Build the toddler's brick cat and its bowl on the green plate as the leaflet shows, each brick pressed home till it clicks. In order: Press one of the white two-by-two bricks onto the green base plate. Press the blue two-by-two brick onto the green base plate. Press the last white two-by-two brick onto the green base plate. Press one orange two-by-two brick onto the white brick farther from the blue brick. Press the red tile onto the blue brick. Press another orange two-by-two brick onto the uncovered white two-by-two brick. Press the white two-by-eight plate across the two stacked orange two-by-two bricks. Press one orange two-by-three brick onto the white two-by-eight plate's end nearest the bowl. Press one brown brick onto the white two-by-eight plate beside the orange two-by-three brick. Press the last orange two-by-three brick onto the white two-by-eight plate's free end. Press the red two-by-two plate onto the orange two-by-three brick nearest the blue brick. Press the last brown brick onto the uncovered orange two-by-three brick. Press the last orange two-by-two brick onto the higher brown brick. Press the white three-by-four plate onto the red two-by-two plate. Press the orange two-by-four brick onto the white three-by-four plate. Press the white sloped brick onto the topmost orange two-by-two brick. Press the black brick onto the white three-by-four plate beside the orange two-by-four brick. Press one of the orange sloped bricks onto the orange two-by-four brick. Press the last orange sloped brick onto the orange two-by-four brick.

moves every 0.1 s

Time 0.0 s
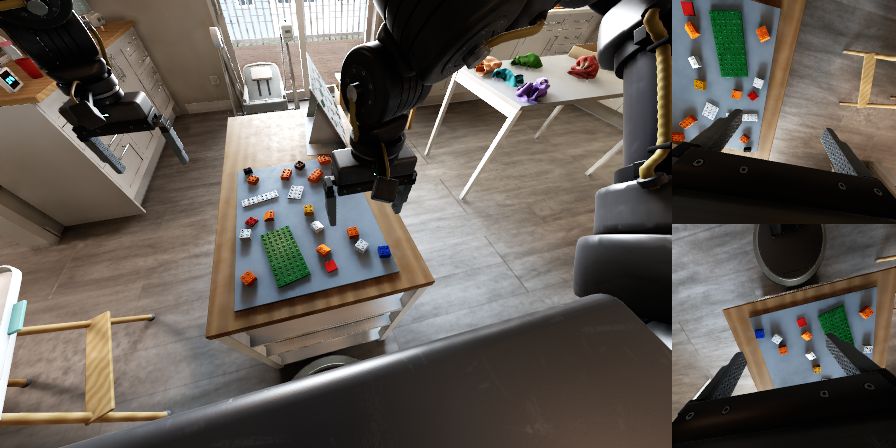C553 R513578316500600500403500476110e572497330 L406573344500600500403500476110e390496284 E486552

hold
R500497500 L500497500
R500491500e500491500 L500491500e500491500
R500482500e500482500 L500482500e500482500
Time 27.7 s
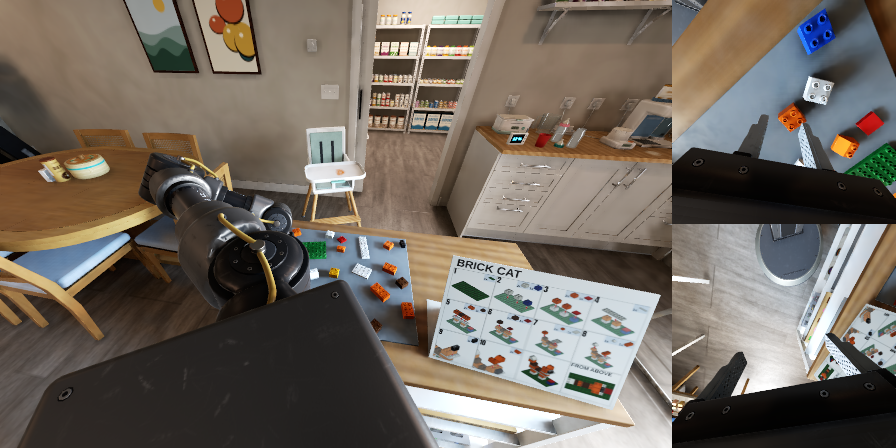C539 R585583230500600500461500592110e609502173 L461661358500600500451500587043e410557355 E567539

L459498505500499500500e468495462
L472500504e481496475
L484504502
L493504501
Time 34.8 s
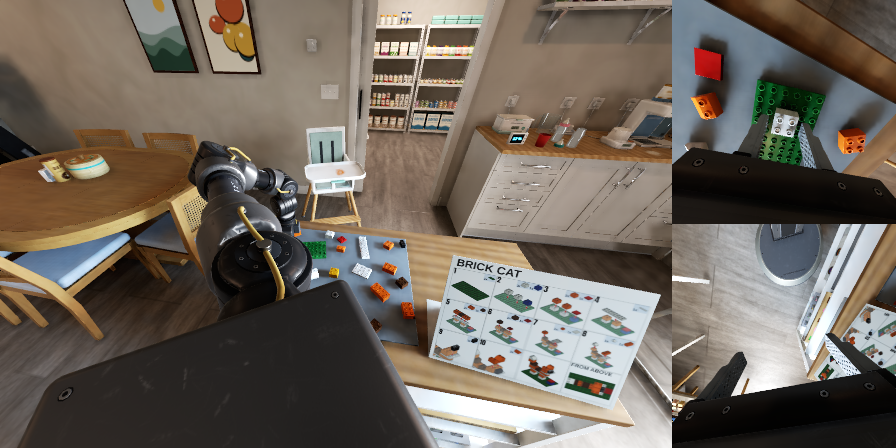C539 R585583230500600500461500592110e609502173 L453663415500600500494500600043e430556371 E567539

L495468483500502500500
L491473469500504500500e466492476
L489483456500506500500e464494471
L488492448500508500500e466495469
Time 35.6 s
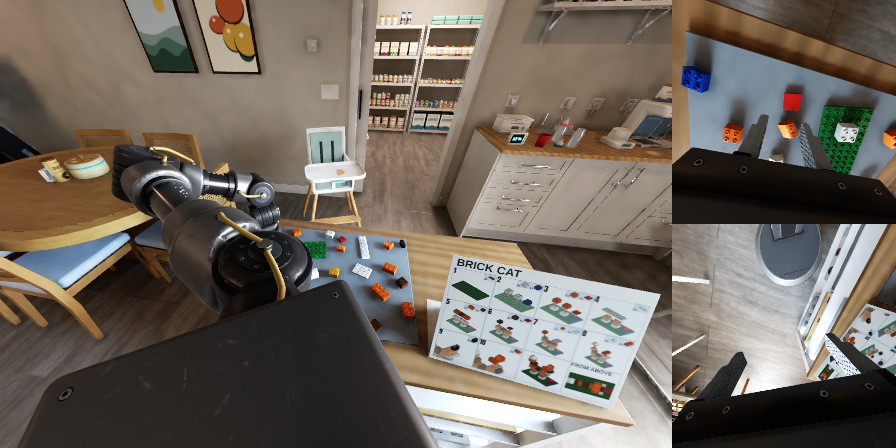C539 R585582230500600500461500592110e609502173 L445653381499600500512500599043e405550350 E567539

L487509447500508499500
L487509447500508500500
L487509449499508500500
L489510454499507500500e484506472
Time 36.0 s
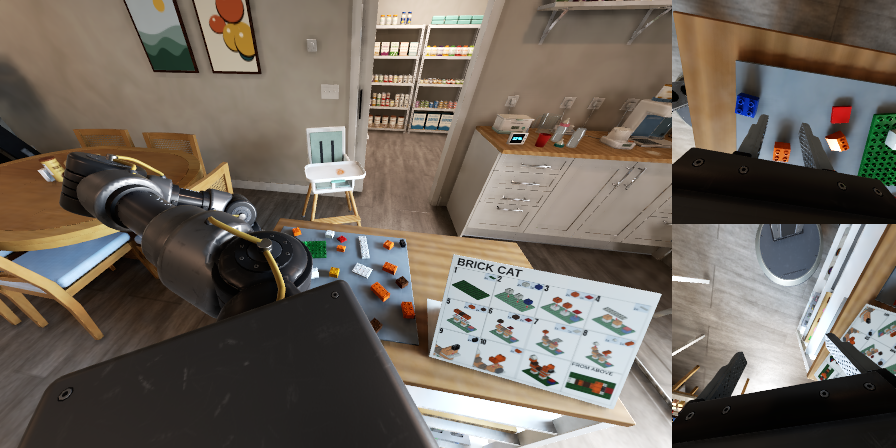C539 R585582230500600500461500592110e609501173 L440656359500600500524500597043e397549337 E567539

L491510462500506500500
L494509473
L496508484
L498505492499501500500
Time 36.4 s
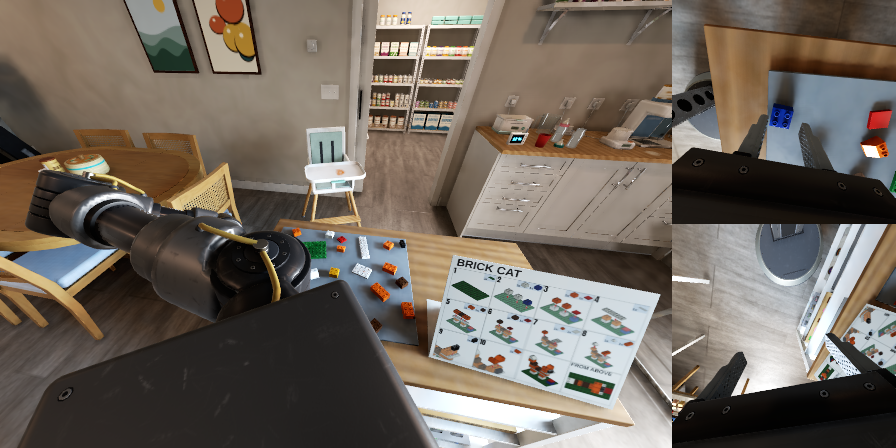C539 R585583230500600500461500592110e609502174 L437660347500600501529499596043e392553328 E567539

hold
hold
hold
L500506500500499500500
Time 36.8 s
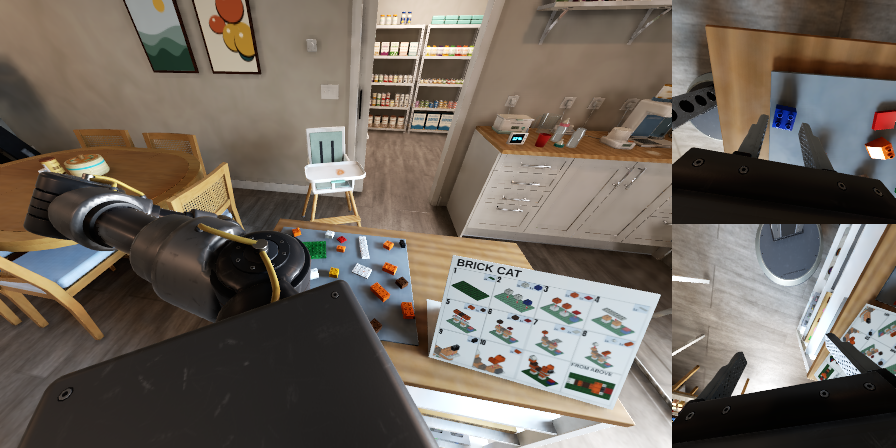C539 R585583230500600500461500592110e609502173 L437661346500600500530500595043e392553328 E567539

L500511501500498500500
L501512501
L501510500
L501509500
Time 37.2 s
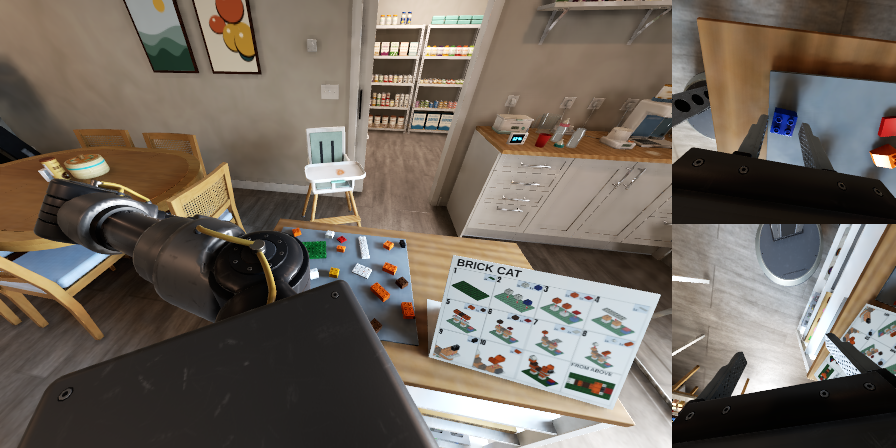C539 R585582230500600500461500592110e609502173 L437666347500600500529500596043e392557328 E567539

L500508500
L500505500
hold
hold
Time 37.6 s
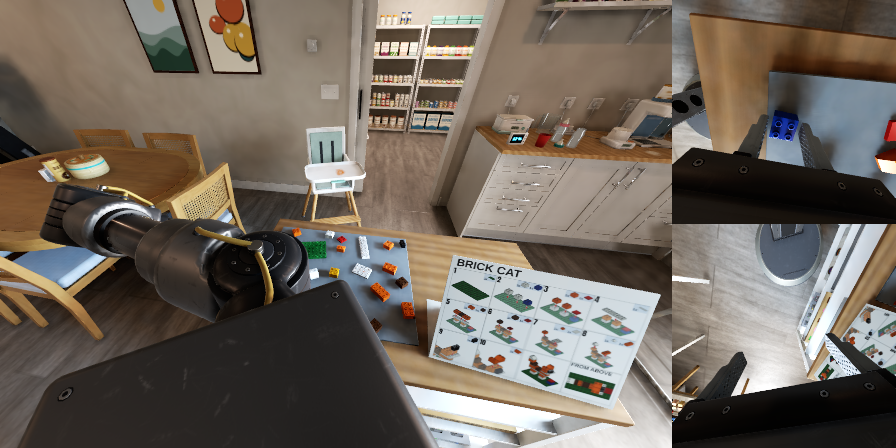C539 R585583230500600500461500592110e609502173 L437668347500600500529500596043e392559329 E567539

L500500500500500500460
L500500500500500500460
L500500500500500500460
hold
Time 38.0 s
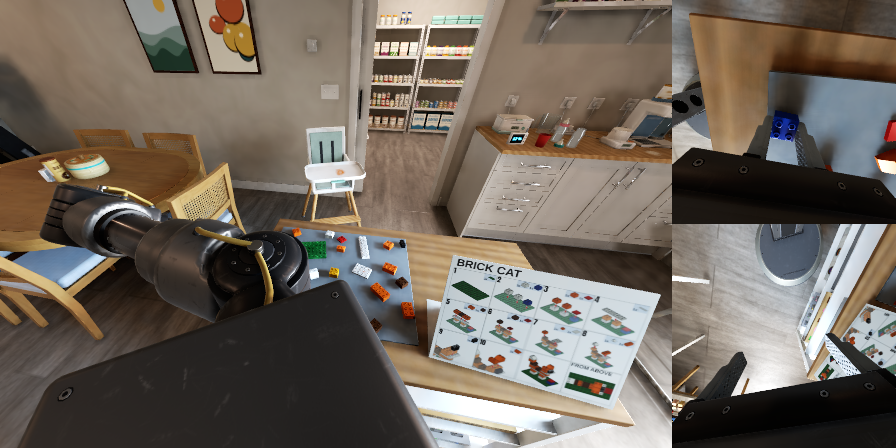C539 R585583230500600500461500592110e609502173 L437668347500600500529500596030e392559329 E567539

hold
hold
L501492502
L504484506
L513481517500498500500e508489518
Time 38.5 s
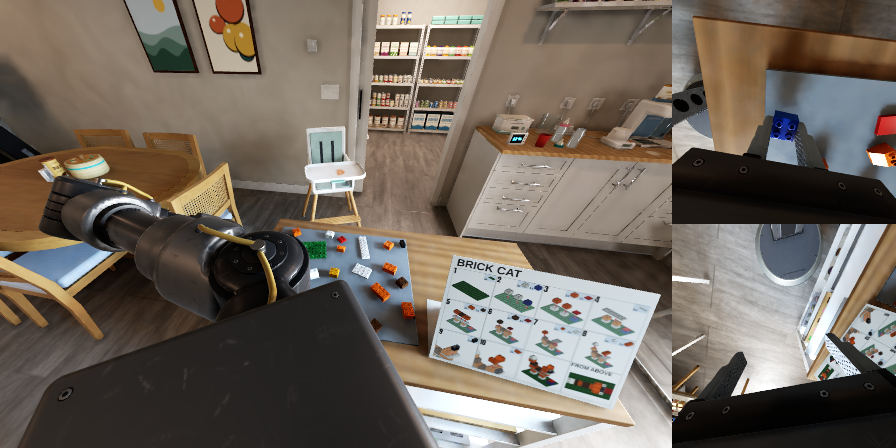C539 R585583230500600500461500592110e609502173 L438664349500600500528500596030e393556330 E567539

L522483530500496500500
L528489540500495500500
L531493546500493500500
L532496547500493500500e529504541
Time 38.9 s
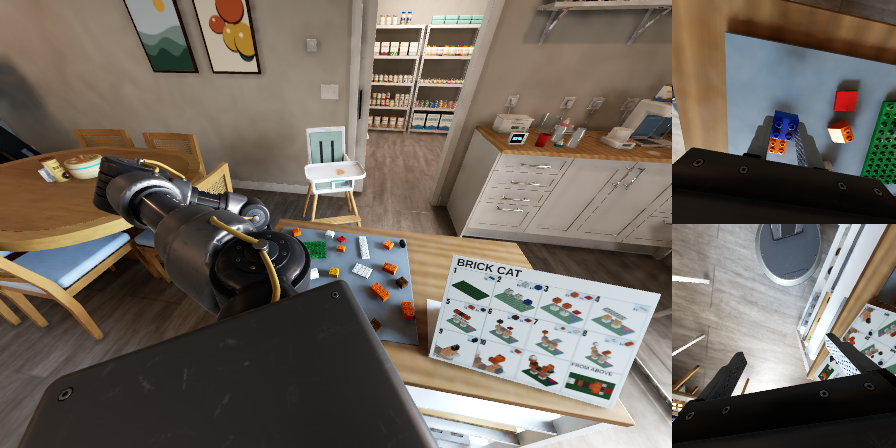C539 R585582230500600500461500592110e609502173 L450659366500600500520500598030e402554345 E567539

L533497547500493500500e531508538
L533498547501493500500e533507536
L532499547501493500500e535507534
L532500547500493500500
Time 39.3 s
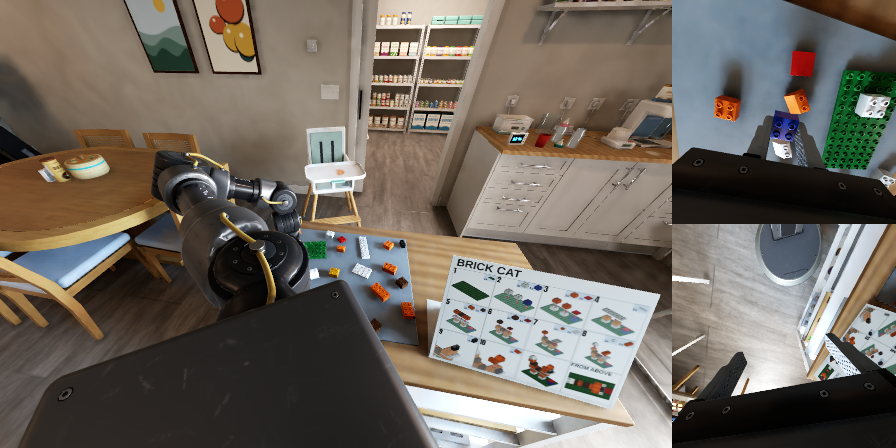C539 R585583230500600500461500592110e609502173 L463659386500600500510500600030e415557361 E567539

L532500547500493500500
L533500547501493500500
L533501547501493500500
L531502544501493500500
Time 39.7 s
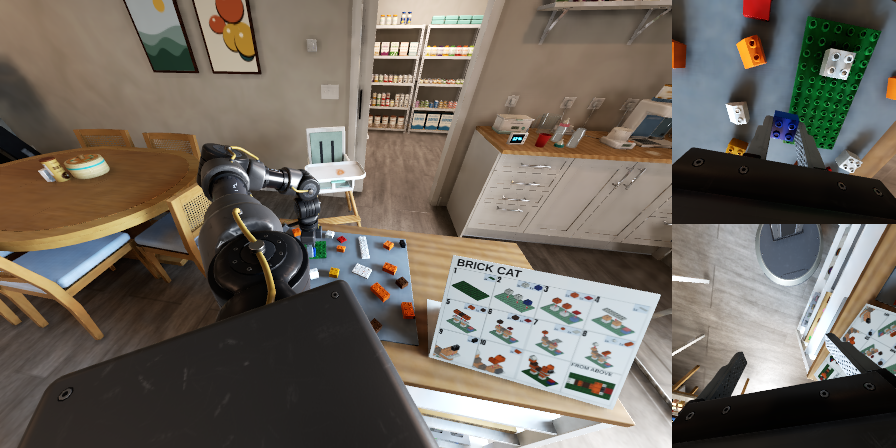C539 R585582230500600500461500592110e609502173 L477659405500600499499501600030e433558373 E567539

L527503540501494500500
L521505531501496500500
L514507520
L507507510
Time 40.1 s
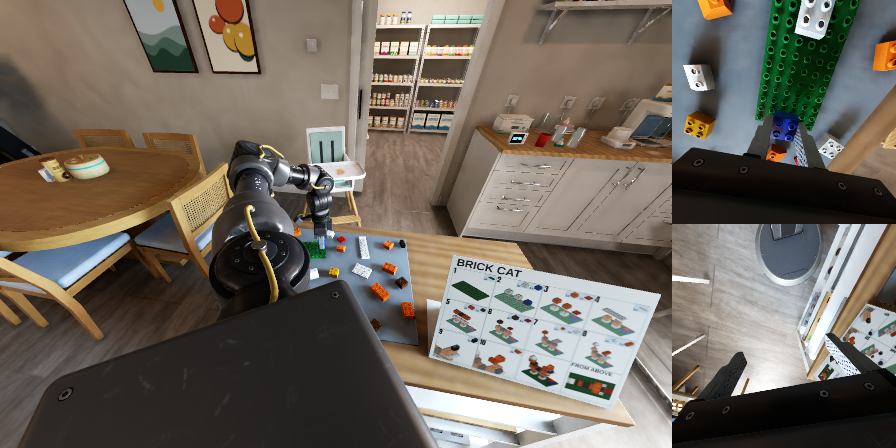C539 R585583230500600500461500592110e609502173 L485662417500600500494500600030e448559380 E567539

L501506503
L499505500500500500500
hold
L500501500
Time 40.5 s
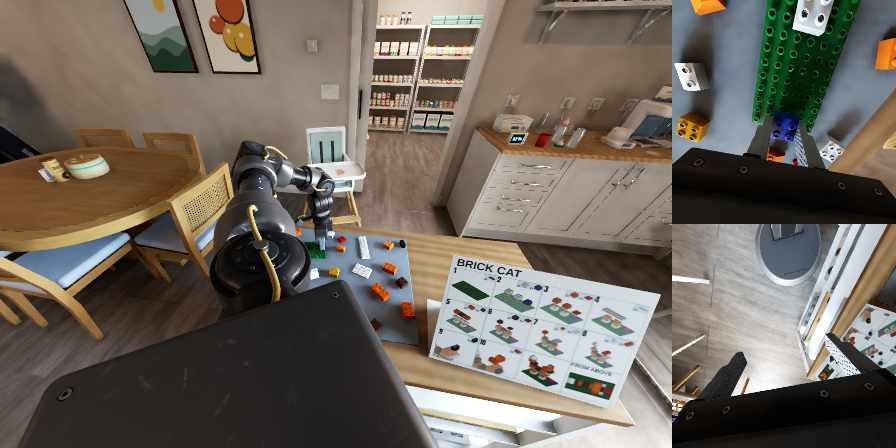C539 R585583230500600500461500592110e609502173 L485663418500600500494500600030e450559381 E567539

hold
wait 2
L500502499
L500504500500499500500
L500504500
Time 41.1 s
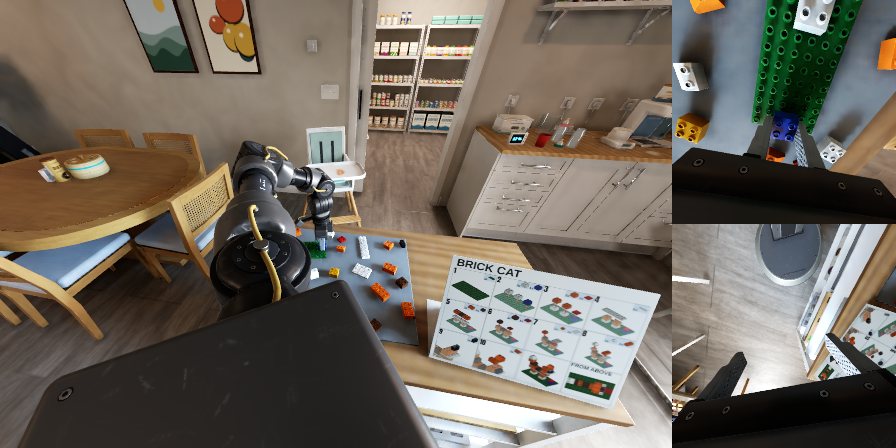C539 R585583230500600500461500592110e609502173 L485664418500600500494500600030e450559381 E567539

L500504500
L500504499
L500504499
L500505500
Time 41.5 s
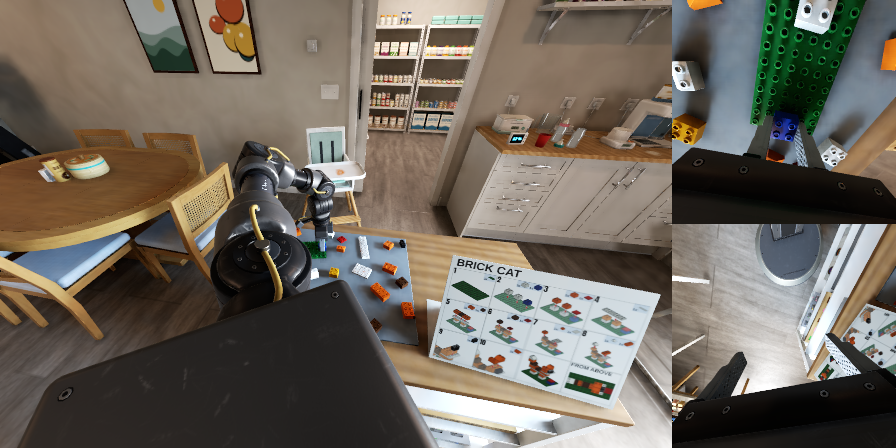C539 R585583230500600500461500592110e609502174 L485666418500600500494500600030e451560381 E567539

L500507500
L500510500
L500510500
L500510500
